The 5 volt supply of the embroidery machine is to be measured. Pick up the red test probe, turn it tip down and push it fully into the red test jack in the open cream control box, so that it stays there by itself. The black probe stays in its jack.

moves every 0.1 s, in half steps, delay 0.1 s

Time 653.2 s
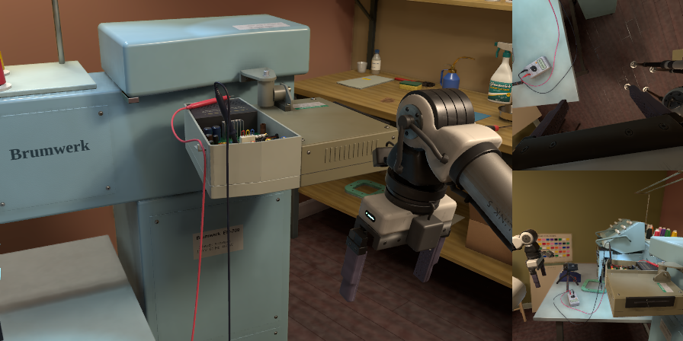C521 R540606416488599511588506547110e587592340

hold
R500496500
R500484500e500484500
R500468500e500466500
R500452500e500452500
R500444500e500448502
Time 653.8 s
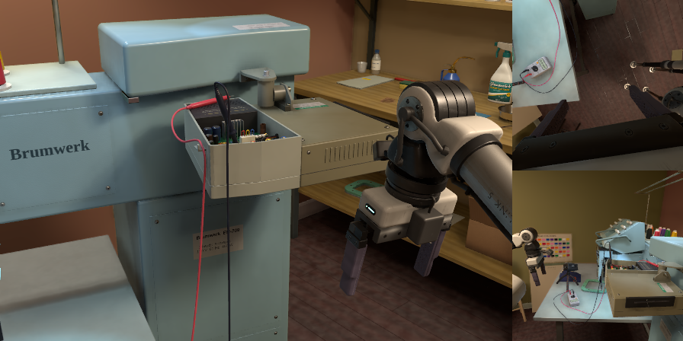C521 R540602416488599511588506547110e587586340

R500442500e499448504
R500450500e500452502
R500458500e500456500
R500458500e500456498
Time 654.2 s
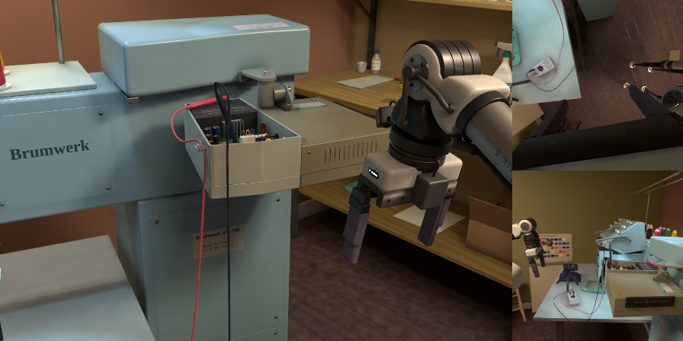C521 R540591416488599511588506547110e587576340

R500454500e500454500
R500454500e500454500
R500462500e500458498
R500476500e501470496
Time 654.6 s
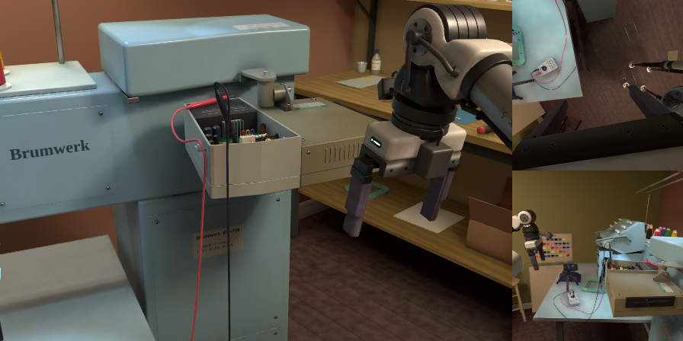C521 R540583416488599511588506548110e587569340

hold
hold
hold
hold
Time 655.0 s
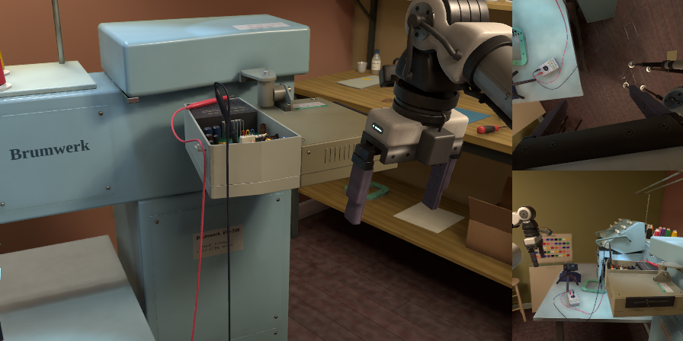C521 R540580416488599511588506547110e587565340

hold
R500500500500500500460
R500500500500500500460
R500500500500500500460
hold
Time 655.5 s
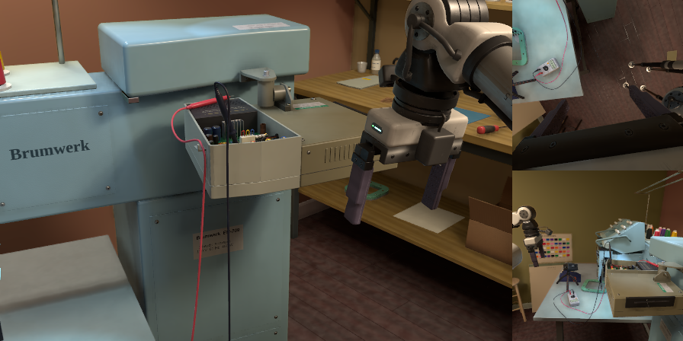C521 R540580416488599511588506547095e587565340

R500500500500500500460
R500500500500500500467
hold
hold
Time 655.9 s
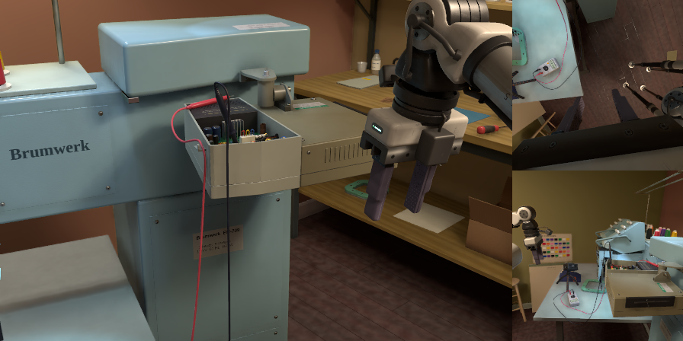C521 R540580416488599511588506547047e587565340

R500498500
R500494508500502500500
R499490520502506500500
R497478545505514503500
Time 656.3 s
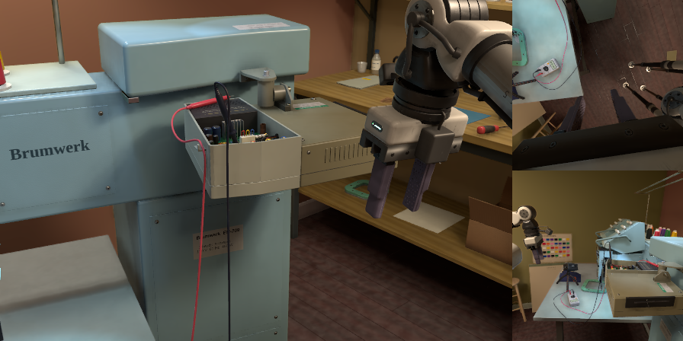C521 R540579417488599511588506547047e587565340

R495466569507520504500
R493456593509526506500
R490454605511528507500e425472553
R486454612513528505500e406484563
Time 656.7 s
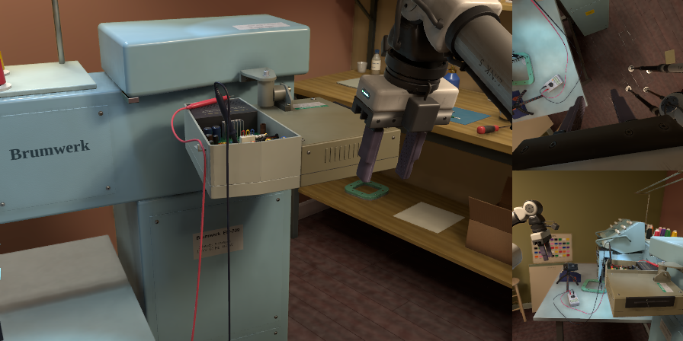C521 R539571434487597519595507531047e575559349

R483456611514524503500e391500572
R479460610516520504500e403500577
R475464609516518504500e407504582
R469466608516514504500e412508589
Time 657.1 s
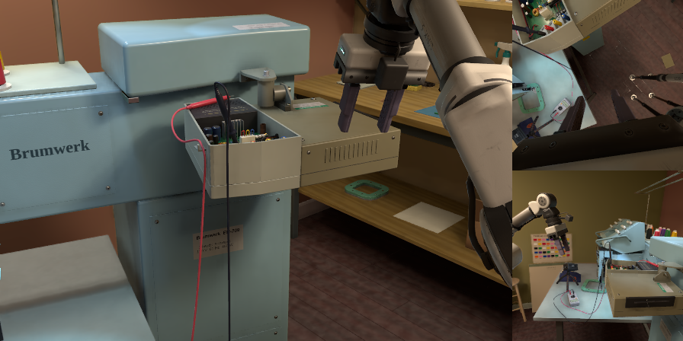C521 R535563457488594530598507517047e555558364

R464470611516512502500e417512595
R458476611516508502500e438506590
R456480611516506502500e442510593
R451484607516502502500e449514590
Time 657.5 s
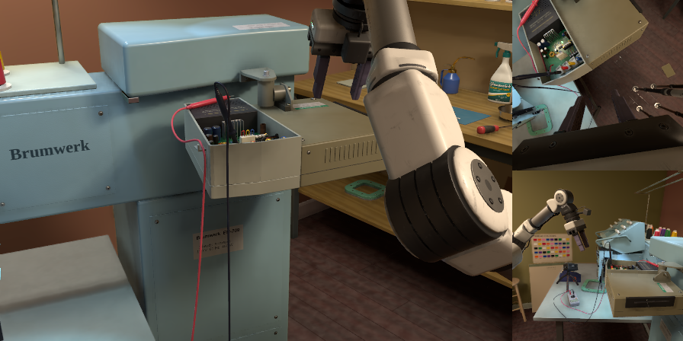C521 R528557479489591541599507511047e541560383

R445490606516498500500e448524594
R439496604516496500500e460524587
R436500601516494500500
R430504598516492500500e477520575
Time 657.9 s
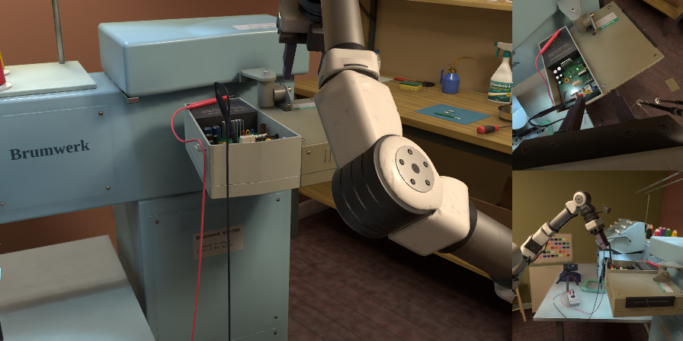C521 R516556500489586550599505514047e533564401

R425508595516492500500e474532580
R419516593516490500500e477532575
R418520589516488500500e485522566
R418522581516488500500
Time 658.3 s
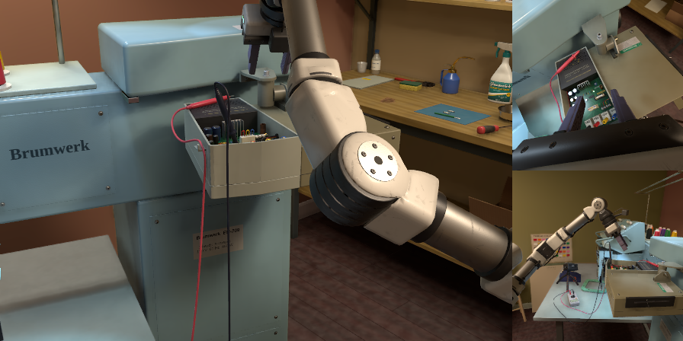C521 R501558519486580558598502520047e529569417

R420524573515488500500
R427524560512488501500
R443518546510490500500
R467508525
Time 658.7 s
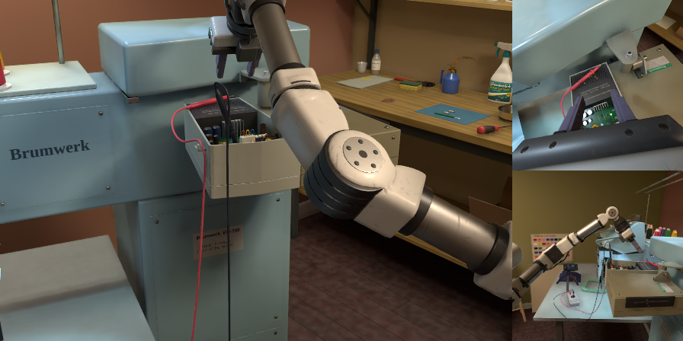C521 R487563532482575563596500527047e528572427

R484502508
R494500500
hold
hold
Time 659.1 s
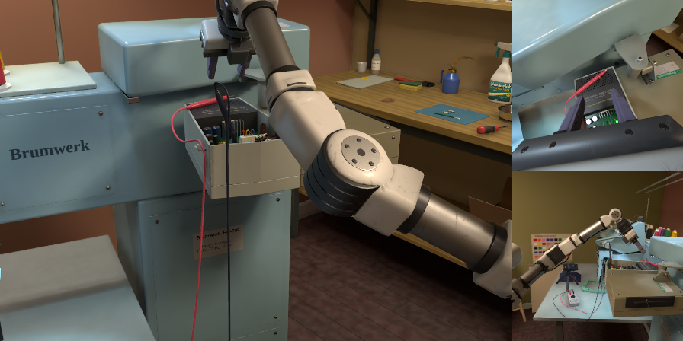C521 R485563533481574564596500528047e528572429

R500500502
R497504503
R488514516498504500500
R477526527496508499500
R469538542494510499500
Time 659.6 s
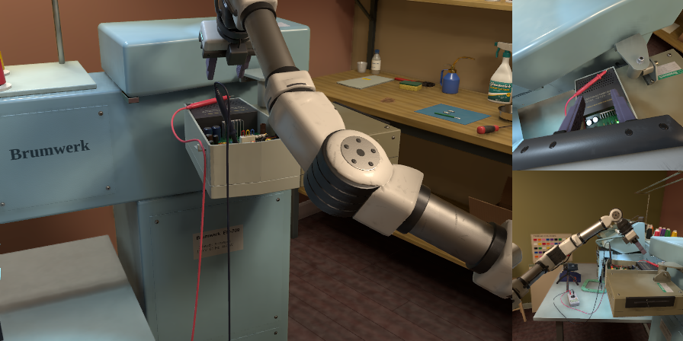C521 R484564535483575564596500526047e528573433

R464546547494512499500
R464548547494512499500
R465548541496512501500
R476542529498508501500
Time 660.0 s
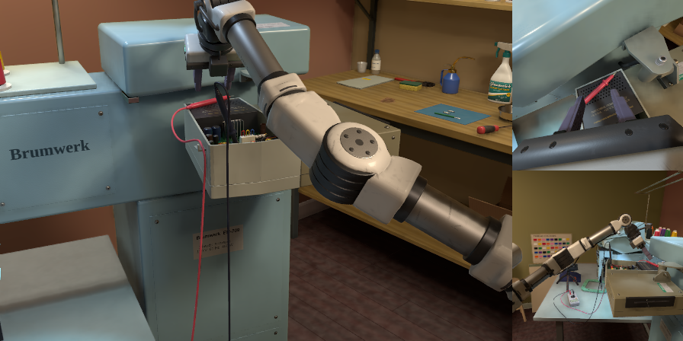C521 R477573544489578562598500518047e533574449

R486534515
R493520504
R498510501
hold
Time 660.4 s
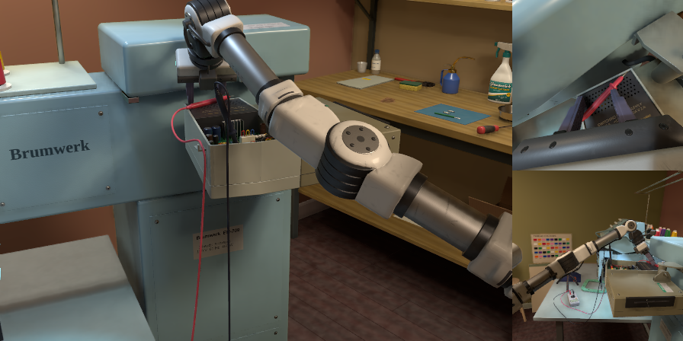C521 R474579547490578562599500516047e533576451

R500502500
hold
hold
hold
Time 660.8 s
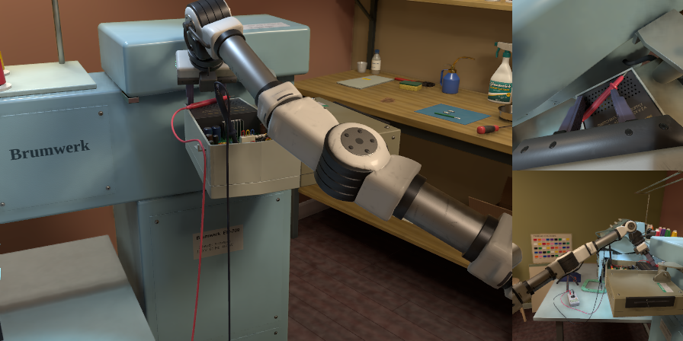C521 R474579547490578562599501516047e533576451

R500502500498500500495
hold
R499504498
R499504498
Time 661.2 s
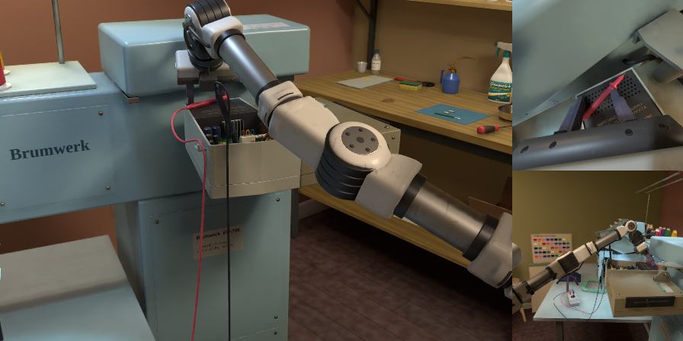C521 R474579547490578561599500516042e533576451

R499506498500500500495
hold
R499506498498500500495
hold
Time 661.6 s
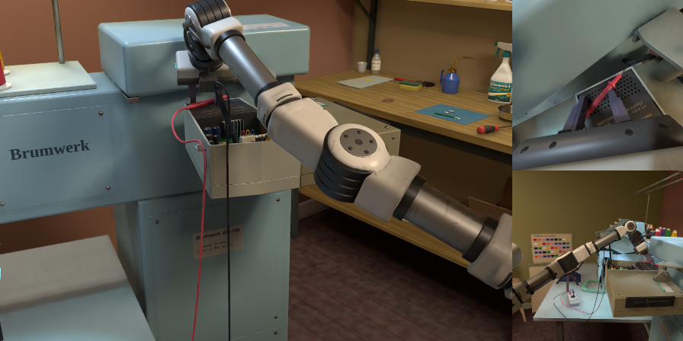C521 R474579546490578562599501515035e532577450

R497506497498500500495
R495506495
R494508492498500500495
R494510490496498499500
